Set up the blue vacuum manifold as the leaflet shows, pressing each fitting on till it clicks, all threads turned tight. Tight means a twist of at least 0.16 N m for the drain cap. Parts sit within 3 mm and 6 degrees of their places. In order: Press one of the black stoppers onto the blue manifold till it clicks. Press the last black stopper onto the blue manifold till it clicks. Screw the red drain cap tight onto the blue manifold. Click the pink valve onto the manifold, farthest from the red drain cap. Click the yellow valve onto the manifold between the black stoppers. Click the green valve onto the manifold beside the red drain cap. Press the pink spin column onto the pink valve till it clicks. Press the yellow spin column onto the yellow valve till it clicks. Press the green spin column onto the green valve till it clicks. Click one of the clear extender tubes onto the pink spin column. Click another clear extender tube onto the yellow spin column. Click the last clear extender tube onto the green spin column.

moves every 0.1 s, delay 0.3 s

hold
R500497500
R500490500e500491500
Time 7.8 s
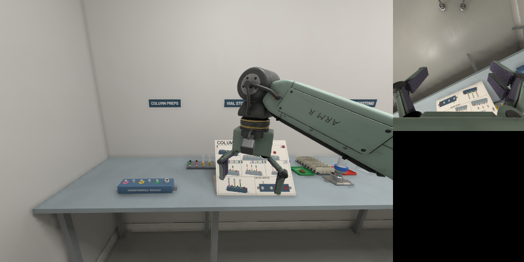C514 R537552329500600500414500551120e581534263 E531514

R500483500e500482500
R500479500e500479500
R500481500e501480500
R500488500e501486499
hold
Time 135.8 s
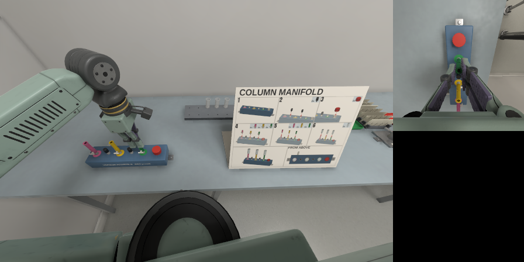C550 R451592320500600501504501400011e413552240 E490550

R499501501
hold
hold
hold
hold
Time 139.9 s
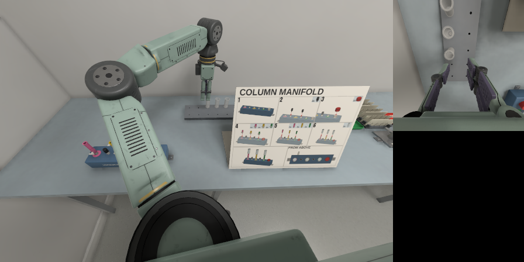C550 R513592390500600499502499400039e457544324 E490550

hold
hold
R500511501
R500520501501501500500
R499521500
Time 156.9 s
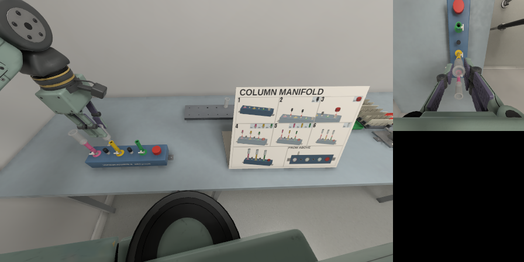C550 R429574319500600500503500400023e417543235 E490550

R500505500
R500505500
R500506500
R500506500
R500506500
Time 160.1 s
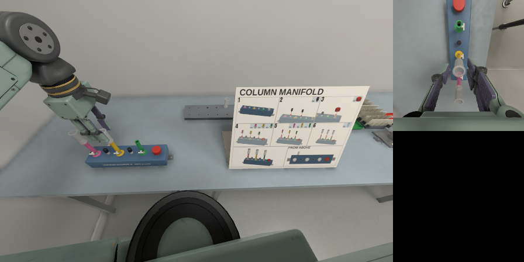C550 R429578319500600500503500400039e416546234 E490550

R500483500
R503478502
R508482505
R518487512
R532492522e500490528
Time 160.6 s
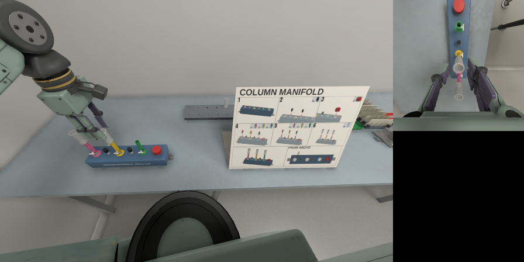C550 R430573319500600501503501400039e417544235 E490550

R542497529e499494540
R548503533e500496545
R550507534
R550508534
R551510534
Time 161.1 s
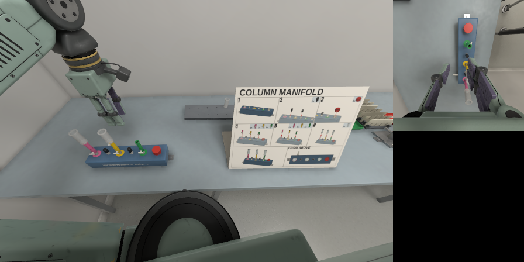C550 R443568328500600500503500400039e418539247 E490550

R550511534
R550512535e514504554
R551512535e517508556
R549514534
R550514534e526506551
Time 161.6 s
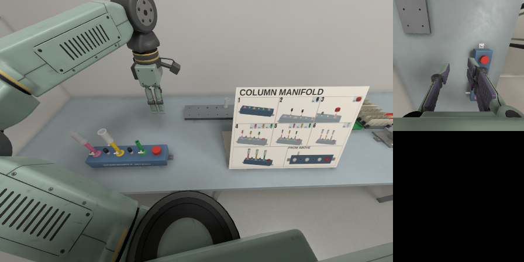C550 R473574348500600500503500400039e423534273 E490550

R550513535e528514553
R549514535e531512548
R549514534501501499500
R549514534
R549514534
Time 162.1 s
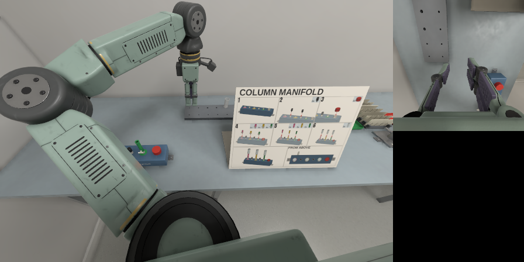C550 R501581367500600499503499400039e436538302 E490550

R550515535
R548515534501500500500
R545515532
R538516528
R527516520
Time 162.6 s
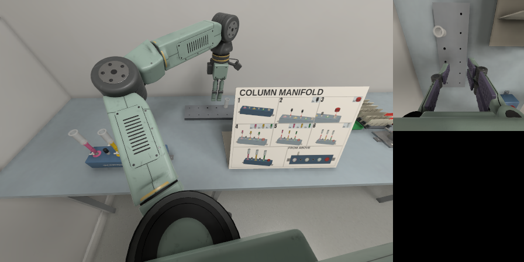C550 R528588385500600499502499400039e459542324 E490550

R514512512
R504506505
hold
hold
hold
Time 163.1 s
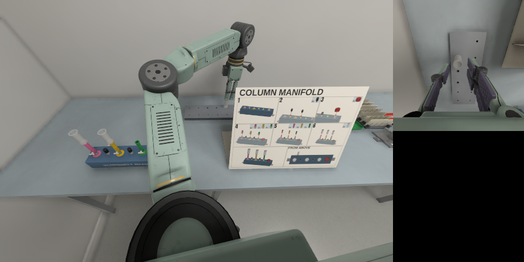C550 R543596396500600499502499400039e479547334 E490550

R500500500
R500505500
R500515500
R500521501
R500519501
R499512500
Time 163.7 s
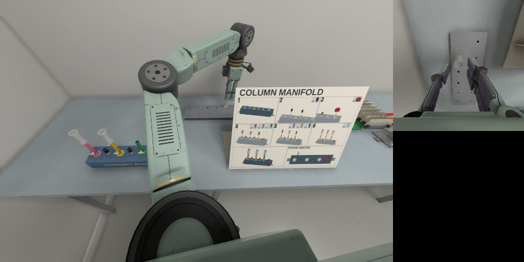C550 R543596396500600500502500400039e478548334 E490550

R499505500
R500501500
hold
R500500500500501500473
hold
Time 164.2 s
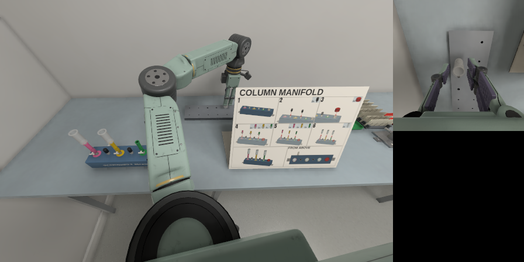C550 R543604396500600500502500400039e477551335 E490550

hold
hold
hold
hold
hold
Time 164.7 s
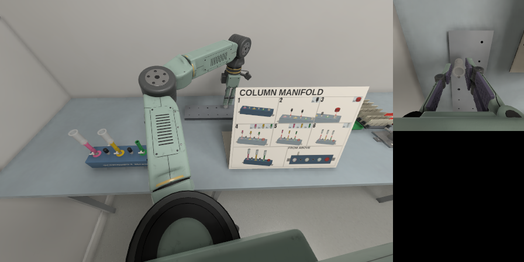C550 R543604396500600500501500400025e477552335 E490550

hold
hold
hold
hold
hold
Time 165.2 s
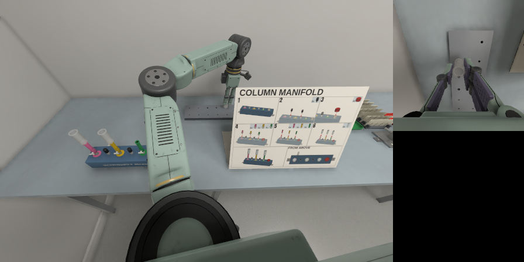C550 R543604396500600500501500400023e477552335 E490550

R500490500
R499478499
R495466495
R488462489
R475465480500499500500
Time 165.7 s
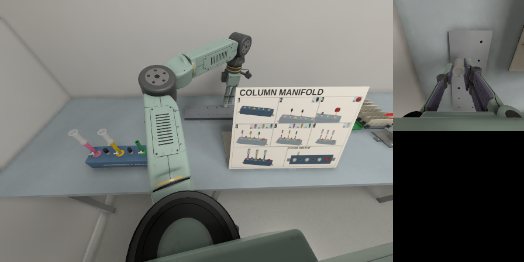C550 R543601396500600500501500400023e477551335 E490550

R464472470
R457480465
R456487463
R455490462
R454489462
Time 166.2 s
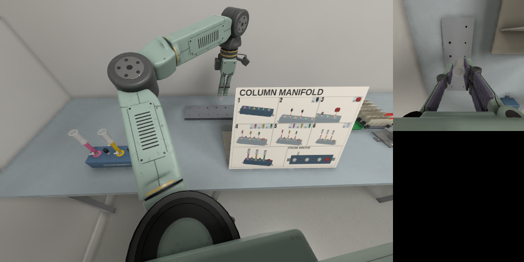C550 R531584386501600501502501400023e467541327 E490550

R454489462
R454490462
R453490461
R454490461
R454491461
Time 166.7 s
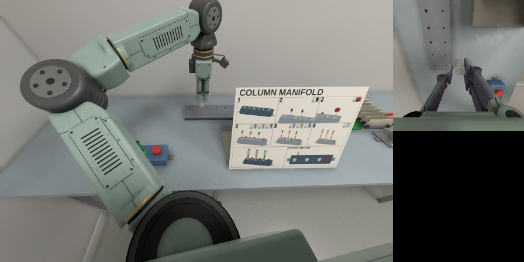C550 R506578365501600501502501400023e442537308 E490550

R453491461
R454492462498499500500
R453493462e480508449
R453494461e486499440
R454496461e490500439
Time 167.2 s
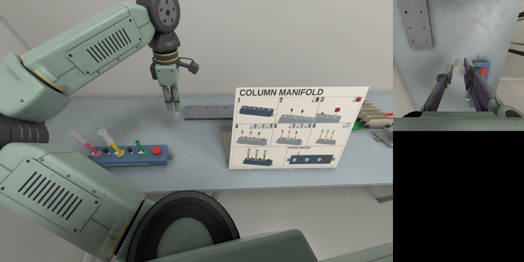C550 R483573346501600501502501400023e424540283 E490550

R457500464e495499441
R464505471e498503452
R476509480e498507469
R486511489e500504480
R494508496e502497489
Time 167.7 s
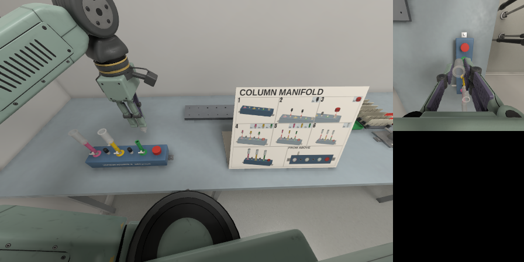C550 R459570326501600501503501400023e417542252 E490550

Re501498496
hold
hold
R500500500
R500502500
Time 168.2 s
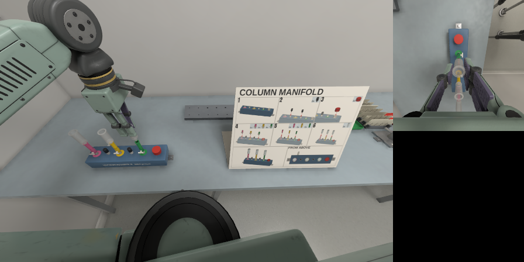C550 R451574320500600500503500400023e417543242 E490550

R500504500
R500505500
R500505500501500501500
R500505500
R500506500500500500500
R500506500
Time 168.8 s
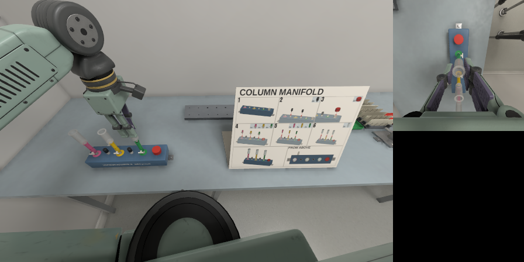C550 R452576320500600500503500400023e416543242 E490550

R500506500
R500505500
R500507500
R500509500
R500511500
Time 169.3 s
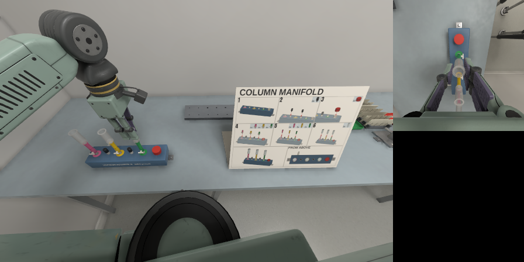C550 R452578320500600500503500400023e416545242 E490550

R500514500
R500516500
R499501501
hold
hold
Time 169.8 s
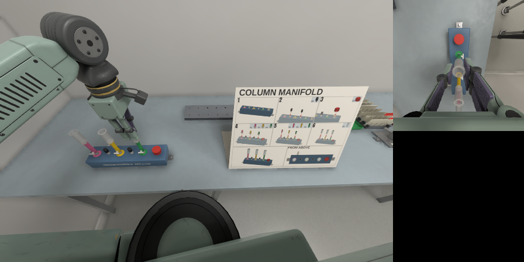C550 R451579320500600501503501400023e415545242 E490550

hold
hold
hold
R500500500
hold
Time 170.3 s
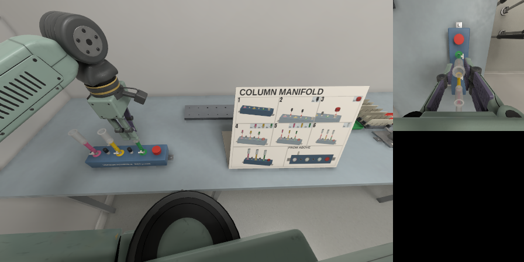C550 R451579320500600500503500400023e415545242 E490550

R500499500
hold
hold
R500499500500500500516
hold
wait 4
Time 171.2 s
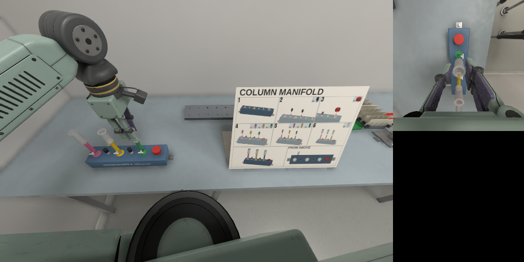C550 R451578320500600500503500400029e416545241 E490550

R500494500
R500483500
R503472500
R508464500
R519467500500500500531e505486516
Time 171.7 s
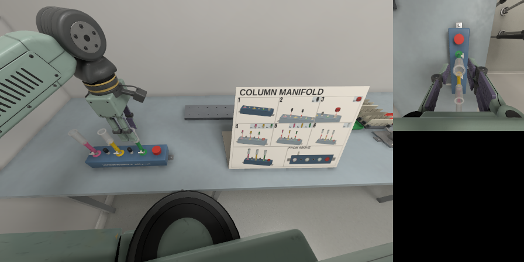C550 R451576320500600500503500400039e416545242 E490550

R535476501e501494529
R546486502e503493533
R550495502e506489531
R545499501e507491528
R535500501e506494524
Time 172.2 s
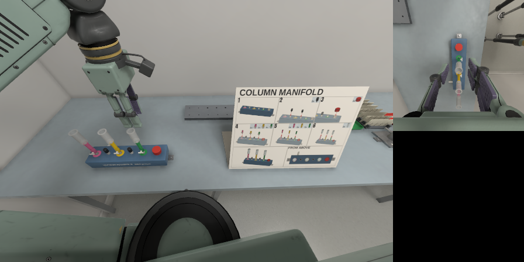C550 R463561320500600501503501400046e418538249 E490550

R522501501
R510501500
hold
hold
hold
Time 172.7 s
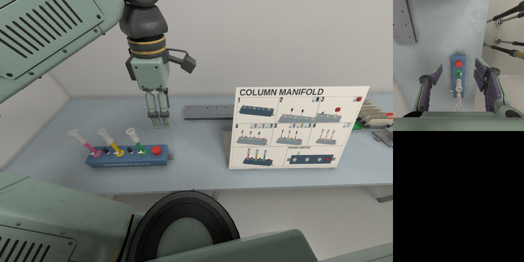C550 R481560321499600500503500400070e421533262 E490550

hold
hold
hold
hold
hold
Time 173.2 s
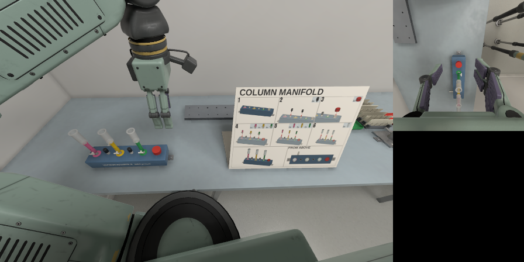C550 R482560321500600500503500400070e421533263 E490550

hold
hold
hold
hold
hold
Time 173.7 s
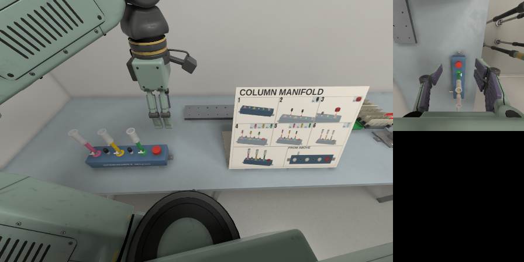C550 R482560321500600500503500400070e421533263 E490550

done
